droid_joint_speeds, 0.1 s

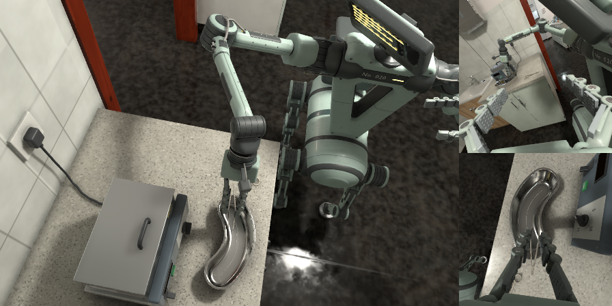R joints -42 119 53 92 -79 75 25, 622 -388 90, 41 0 -91, 0 -100 0, 19. L joints 43 39 10 138 -60 81 -14, 322 81 219, 7 -97 -22, -97 -1 -23, 116. Torso joints 242. Camera 942 -393 918, -50 -3 -87, -18 98 7

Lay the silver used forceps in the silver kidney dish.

[-0.27, 0.55, -0.01, -0.48, 0.13, -0.19, 0.24, 1.00, 0.01, 0.00, -0.01, 0.00, 0.00, 0.00, 0.01, 0.00, 0.000]
